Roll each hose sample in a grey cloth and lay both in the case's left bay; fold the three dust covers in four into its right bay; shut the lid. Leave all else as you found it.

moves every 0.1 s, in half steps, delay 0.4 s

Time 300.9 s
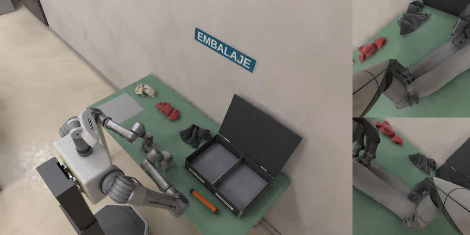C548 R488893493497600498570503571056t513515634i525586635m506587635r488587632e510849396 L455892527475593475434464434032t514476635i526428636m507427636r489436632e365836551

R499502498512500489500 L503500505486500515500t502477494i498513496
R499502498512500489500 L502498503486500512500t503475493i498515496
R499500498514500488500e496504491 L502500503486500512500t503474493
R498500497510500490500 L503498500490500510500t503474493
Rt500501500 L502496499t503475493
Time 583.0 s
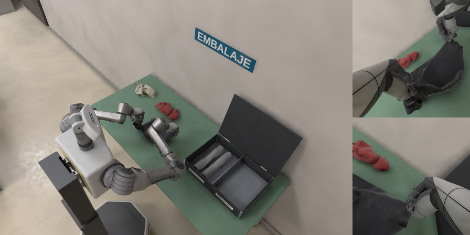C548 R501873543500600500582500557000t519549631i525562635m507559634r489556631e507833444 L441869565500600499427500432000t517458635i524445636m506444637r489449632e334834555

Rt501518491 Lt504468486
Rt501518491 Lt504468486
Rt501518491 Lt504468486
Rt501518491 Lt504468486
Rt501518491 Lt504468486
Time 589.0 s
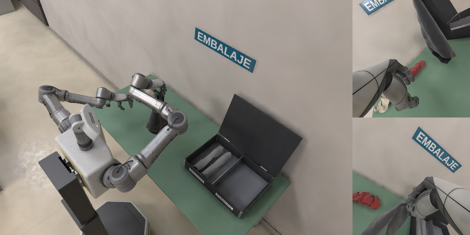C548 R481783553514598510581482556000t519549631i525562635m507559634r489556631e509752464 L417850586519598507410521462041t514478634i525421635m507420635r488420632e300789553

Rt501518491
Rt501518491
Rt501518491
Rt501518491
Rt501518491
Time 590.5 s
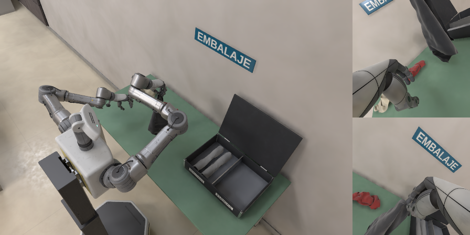C548 R481783553514598510581482556000t519549631i525562635m507559634r489556631e509752464 L417850586519598507410521462041t514478634i525421635m507420635r488420632e300789553

Rt501518491
Rt501518491
Rt501518491
Rt501518491
Rt501518491
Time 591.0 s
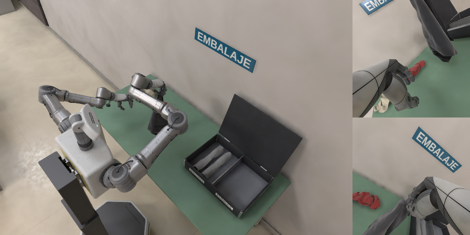C548 R481783553514598510581482556000t519549631i525562635m507559634r489556631e509752464 L417850586519598507410521462041t514478634i525421635m507420635r488420632e300789553

Rt501518491
Rt501518491
Rt501518491
Rt501518491
Rt501518491
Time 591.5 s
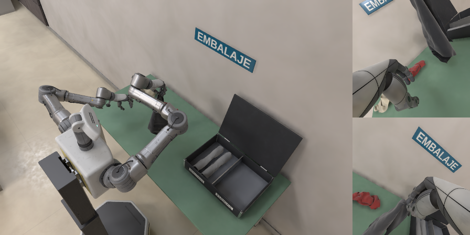C548 R481783553514598510581482556000t519549631i525562635m507559634r489556631e509752464 L417850586519598507410521462041t514478634i525421635m507420635r488420632e300789553

Rt501518491
Rt501518491
Rt501518491
Rt501518491
Rt501518491
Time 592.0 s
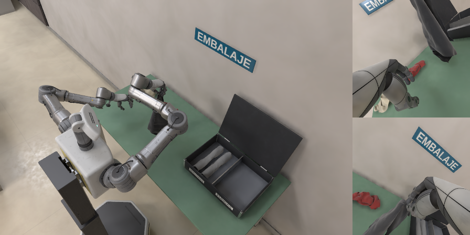C548 R481783553514598510581482556000t519549631i525562635m507559634r489556631e509752464 L417850586519598507410521462041t514478634i525421635m507420635r488420632e300789553

Rt501518491
Rt501518491
Rt501518491
Rt501518491
Rt501518491
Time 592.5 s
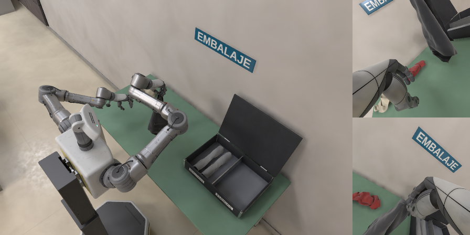C548 R481783553514598510581482556000t519549631i525562635m507559634r489556631e509752464 L417850586519598507410521462041t514478634i525421635m507420635r488420632e300789553

Rt501518491
Rt501518491
Rt501518491
Rt501518491
Rt501518491
Rt501518491
Rt501518491
Rt501518491
Rt501518491
Rt501518491
R502496499500502500500t501518491 L504498495499494496500
R506494501500506500500t501518491e491486504 L510496490496486491500
R505492504500508500500t501518491e486478505 L514494488494482487500
R505490504502508499500t501518491e485476506 L516492488492480486500
R507492503502508499500t501518491e485478506 L516494488491480484500
R507492503500510500500t501518491e485480506 L515494490491480484500
R508492504500510500500t501518491e481480508 L515494490492480486500
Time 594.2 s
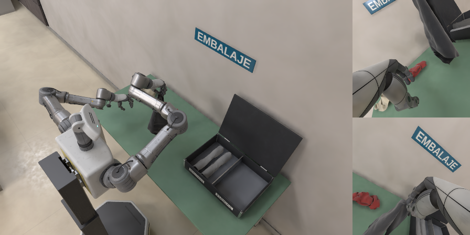C548 R482782554515598509583483554000t519549631i525562635m507559634r489556631e507750465 L419850585523597506414524455041t514478634i525421635m507420635r488420632e300797551

R506492505502508499500t501518491e483480507 L516494488492480486500
R505492504502508499500t501518491e483482507 L518494487492480486500
R505492504500508500500t501518491e481482508 L516494488492480486500
R505492504500508500500t501518491e480484509 L516494488492480486500
R505492504502508499500t501518491e479480508 L516494488492480486500
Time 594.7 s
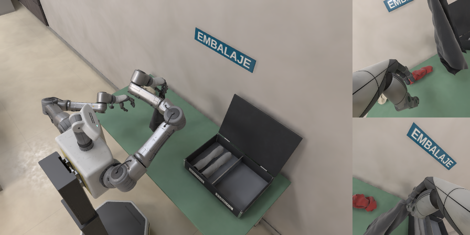C548 R484781556516598508587482546000t519549631i525562635m507559634r489556631e504743465 L424848583536593504428530438041t514478634i525421635m507420635r488420632e301815546

R507492503502510499500t501518491 L516494488492480486500
R507490503502510499500t501518491 L515494487492480486500
R508492504500508500500t501518491 L517494486492480486500
R506492505500508500500t501518491 L518494487492480486500
R505492504500508497500t501518491 L518494487492482486500
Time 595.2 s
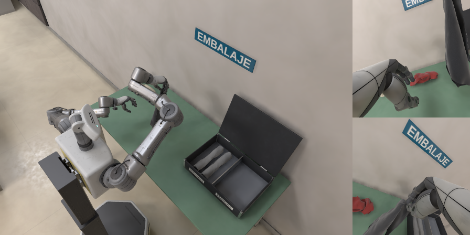C548 R486779558517598507590482539000t519549631i525562635m507559634r489556631e499738467 L429847581548588505446534423041t514478634i525421635m507420635r488420632e307833539

R505492504500508497500t501518491e478490511 L516494488494482485500
R505492504500508500500t501518491e475484510 L516496488492480486500
R505492504500510500500t501518491e476486507 L515496487492480486500
R507492503502510499500t501518491e478492511 L518494487492480486500
R508492504502508499500t501518491 L518494487492480486500
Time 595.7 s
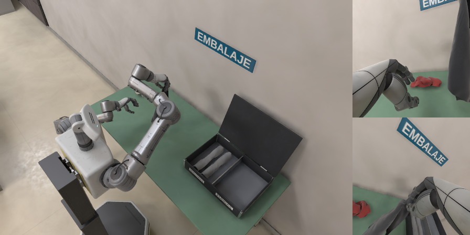C548 R488777560518598506593481531000t519549631i525562635m507559634r489556631e495737469 L434846578558581508466533412041t514478634i525421635m507420635r488420632e317848531

R506492505502508499500t501518491 L518494487492480486500
R505492504502508499500t501518491 L518496487492480486500
R505492504500508500500t501518491 L518496487492480486500
R505492504500508500500t501518491 L518494487492480486500
R505492504502510499500t501518491 L518494487492480486500
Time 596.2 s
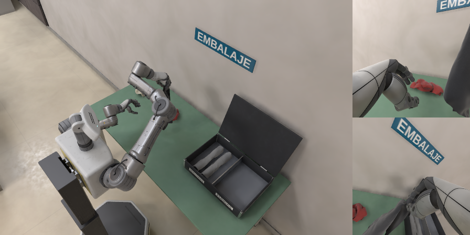C548 R489776563519598504595481523000t519549631i525562635m507559634r489556631e490735471 L439844576567573514489529405041t514478634i525421635m507420635r488420632e330861522

R507492503502510499500t501518491e475496513 L517494486492480486500
R507492503499508498500t501518491e471492511 L517494486492480486500
R505492504499508498500t501518491e470498514 L518496487492480486500
R505492504502508499500t501518491e474502516 L518496487492480486500
R506492505502508499500t501518491e476506515 L518494487492482486500
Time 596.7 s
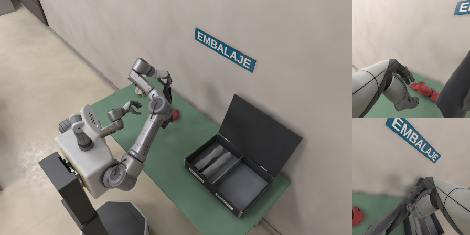C548 R491774565519598503597480515000t519549631i525562635m507559634r489556631e485735474 L444843574573565523511522403041t514478634i525421635m507420635r488420632e345870512

R508492504502508499500t501518491e474510516 L518494487492482486500e543506484
R508492504502510499500t501518491 L518494487492480486500e534502500
R505492504502510499500t501518491 L518494487492480486500e530498508
R505492504500508500500t501518491 L518494487491480484500e528496512
R503494500500506500500t501518491 L514496488493486490500e522496511
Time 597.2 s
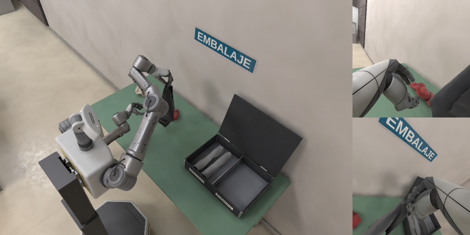C548 R493773567520598501598480507000t519549631i525562635m507559634r489556631e478734477 L449842571576557532531511406041t514478634i525421635m507420635r488420632e358873503

Rt501518491 L507498493498494497500e510498507
Rt501518491
R499498496t501518491
Rt501518491
Rt501518491
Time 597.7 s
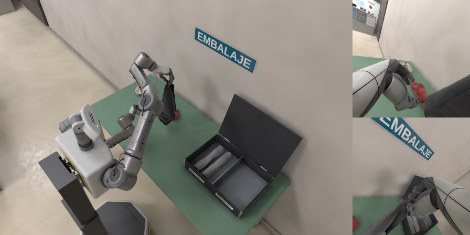C548 R494771569520598500598480500000t519549631i525562635m507559634r489556631e473736480 L453841569576550541547501412041t514478634i525421635m507420635r488420632e364873504

Rt501518491
R501498494t501518491
Rt501518491
Rt501518491
Rt501518491
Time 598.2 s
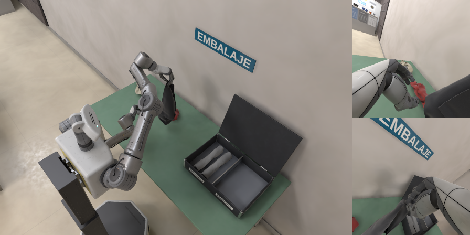C548 R494771569521598500598479500000t519549631i525562635m507559634r489556631e473736480 L453841569576550541547501412041t514478634i525421635m507420635r488420632e364873505

Rt501518491
Rt501518491
Rt501518491
Rt501518491
Rt501518491
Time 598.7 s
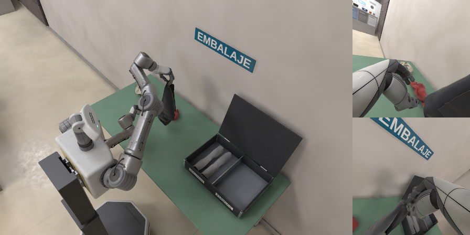C548 R495771569521598500598479500000t519549631i525562635m507559634r489556631e473736480 L453841569576550541547501412041t514478634i525421635m507420635r488420632e364873505

Rt501518491
Rt501518491
Rt501518491
Rt501518491
Rt501518491
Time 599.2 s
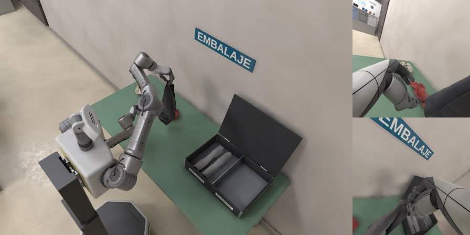C548 R495771569521598500598479500000t519549631i525562635m507559634r489556631e473736480 L453841569576550541547501412041t514478634i525421635m507420635r488420632e364873505

Rt501518491
Rt501518491
Rt501518491
Rt501518491
Rt501518491
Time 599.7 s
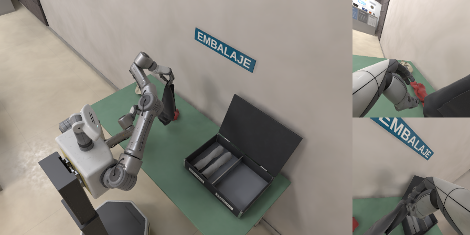C548 R495771569521598500598479500000t519549631i525562635m507559634r489556631e473736480 L453841569576550541547501412041t514478634i525421635m507420635r488420632e364873505

Rt501518491
Rt501518491
Rt501518491
Rt501518491
Rt501518491
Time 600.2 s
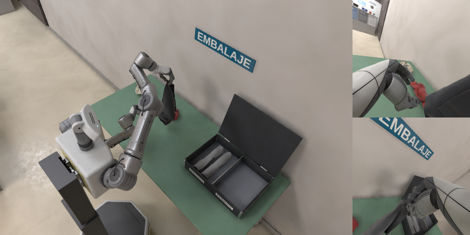C548 R495771569521598500598479500000t519549631i525562635m507559634r489556631e473736480 L453841569576550541547501412041t514478634i525421635m507420635r488420632e364873505

Rt501518491
Rt501518491
Rt501518491
Rt501518491
Rt501518491
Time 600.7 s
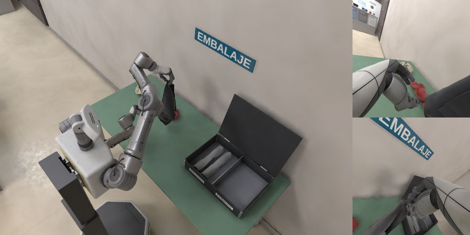C548 R495771569521598500598479500000t519549631i525562635m507559634r489556631e473736480 L453841569576550541547501412041t514478634i525421635m507420635r488420632e364873505

Rt501518491
Rt501518491 L502498499t500499500m500501500r500502500
Rt501518491 L511500502500498497500t501496500i500504500m500504500r500504500
Rt501518491 L523504505502498496500t500494500i500503500m500501500e509494516
Rt501518491 L530506508502496496500t500500501i500499500r500501500e509492523
Rt501518491 L530506508503496493500t500499500i500501500m500502500r500501500e510492527
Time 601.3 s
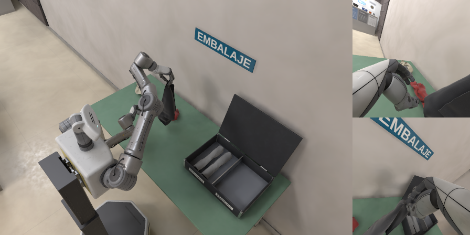C548 R495771569521598500598479500000t519549631i525562635m507559634r489556631e473736480 L454841569576550541547501412041t514478634i525421635m507420635r488420632e364873505

Rt501518491 L529506509503496493500t500493499i499504500e512494521
Rt501518491 L529504509504498495500t500499500i500500501m500501500
Rt501518491 L529504506502498496500t500499500i500499500m500501500
Rt501518491 L528506505502498496500t499504500i500499500
Rt501518491 L518502502502498496500t500502500
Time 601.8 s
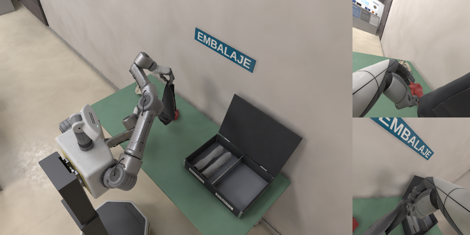C548 R495771569521598500598479500000t519549631i525562635m507559634r489556631e473736480 L461843573577545545550500413034t515474634i525424635m507424635r488424632e367871509

Rt501518491 Li500501500
Rt501518491 L499498498
Rt501518491
Rt501518491 Lt500502500i500498500m500498500r500498500
R503498490500492500500t501518491 L486494500500508500500t499503500i500497500m500497500r500497500
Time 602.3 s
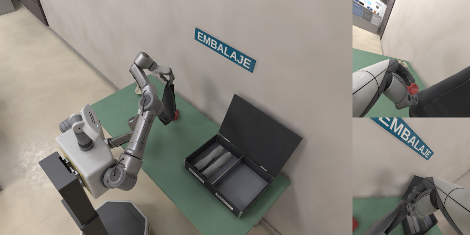C548 R495771569520598500598480500000t519549631i525562635m507559634r489556631e473736480 L467844575578542547551500414034t515474634i525424635m507425635r489424632e371871509

R504498485501484502500t501518491 L470490506500514500500
R505498482500480503500t501518491 L463486507502518499500e441494524
R506498484500480503500t501518491 L463486507502518499500e435490529
R506498484500480503500t501518491 L461486508502518499500
R505498487500478503500t501518491 L463488509500518500500
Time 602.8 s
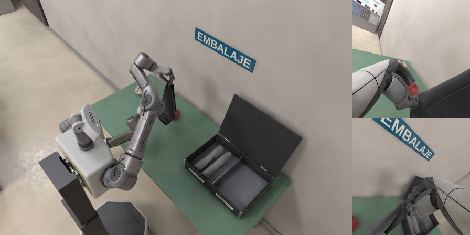C548 R495772568520598501598480506000t519549631i525562635m507559634r489556631e478734477 L464843576580542542547499412038t514477634i525422635m507422635r488421632e366871510

R507498485500480503500t501518491 L464486508500518500500
R506498484500480503500t501518491 L466488507502518499500
R502498486500476503500t501518491 L481490504502518499500
R502496489500474503500t501518491 L499494498499518498500
R503498490498472501500t501518491 L509496496499518498500e475482527
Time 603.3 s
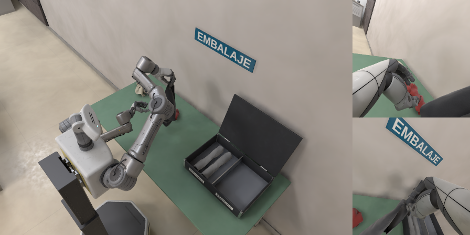C548 R496772565518598504595482525000t519549631i525562635m507559634r489556631e489731470 L454840578587542528531500405039t514477634i525421635m507422635r488421632e348868517

R503498490498472501500t501518491 L510498497502518499500e476480529
R503498490498472501500t501518491 L510498497502518499500e478480528
R501498492498472501500t501518491e529500475 L509496496499518498500
R501498492501472502500t501518491 L509496496499518498500
R502496489501472502500t501518491 L509498499500518500500
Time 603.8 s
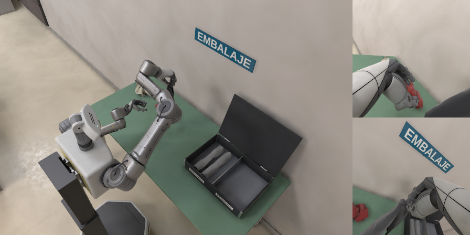C548 R497772563515599507586483548000t519549631i525562635m507559634r489556631e499730462 L453839578591540512514500401039t514477634i525421635m507422635r488421632e338863523

R503498490498472501500t501518491 L510498497500518500500
R504498492498472501500t501518491 L510496497500518497500
R501498492498472501500t501518491 L510496497500518497500
R500498490498472501500t501518491 L510496497500518500500
R501498492500472503500t501518491 L510498497500518500500
